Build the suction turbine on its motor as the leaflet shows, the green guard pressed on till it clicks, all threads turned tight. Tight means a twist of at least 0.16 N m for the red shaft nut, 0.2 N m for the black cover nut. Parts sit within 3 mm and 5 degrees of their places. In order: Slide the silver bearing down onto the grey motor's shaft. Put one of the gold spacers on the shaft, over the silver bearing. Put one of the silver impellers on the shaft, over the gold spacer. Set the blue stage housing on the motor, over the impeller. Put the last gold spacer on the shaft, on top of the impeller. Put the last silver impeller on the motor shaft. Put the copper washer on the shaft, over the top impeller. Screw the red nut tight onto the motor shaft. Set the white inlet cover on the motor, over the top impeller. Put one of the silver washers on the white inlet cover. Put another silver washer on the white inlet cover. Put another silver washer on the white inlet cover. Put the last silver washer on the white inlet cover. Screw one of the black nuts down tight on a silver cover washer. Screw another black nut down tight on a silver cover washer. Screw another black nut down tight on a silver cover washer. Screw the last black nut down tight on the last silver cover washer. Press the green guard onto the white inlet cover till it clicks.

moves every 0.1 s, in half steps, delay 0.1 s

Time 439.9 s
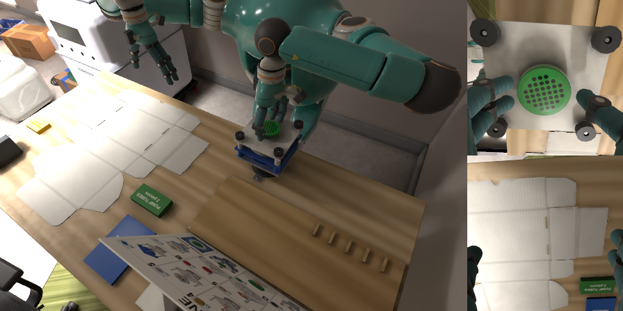C550 R438615421500600499583499444126t500425646i512574647m488574647e403591479 L517632375501600502445502417064t500541645i512460647m488460647e585587349

L500502500t500495500i500505500m500505500
L500500500t500495500i500505500m500505500
L500498500t500495500i500505500m500505500
L500496500t500499500i500501500m500505500
L500494500t500498499i500502499m500502499
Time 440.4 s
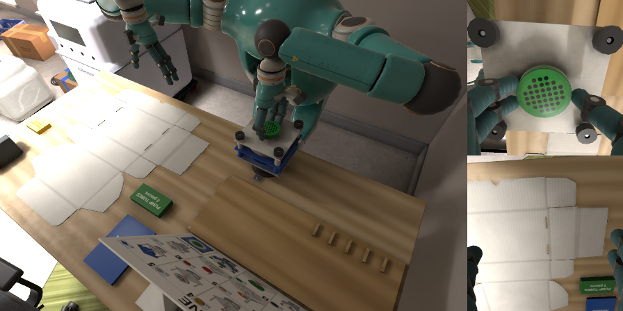C550 R438615421500600499583499444126t500425646i512574647m488574647e403591479 L517632375501600502445502417052t500535646i512466647m488466647e585588349

Lt500496499i500503499
Lm500502499
Lm500503500
Li500503500
Lt500498500m500502500
Lt500499500i500501500m500501500
Lt500501500i500499500m500499500
Lt500502500i500498500m500497500
Lt500504500i500496500m500496500
Lt500505500i500495500m500495500
